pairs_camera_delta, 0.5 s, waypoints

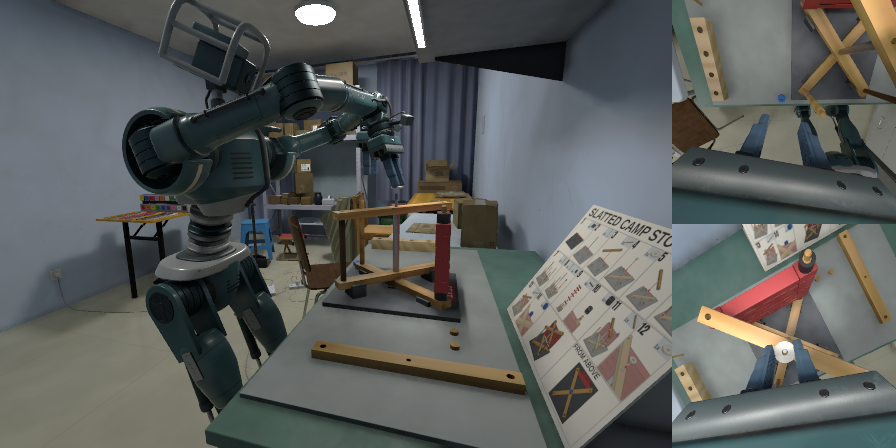R 162 -110 851, 31 95 -2, -55 16 -82, 26. L 113 -172 1048, 3 98 20, -53 18 -83, 41. Base. Camera 375, -3 -98 -19

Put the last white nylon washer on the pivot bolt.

R: position x=+0 y=+18 z=+6 grip=-26 | base forward=+0 left=+0 turn_left=+0.0
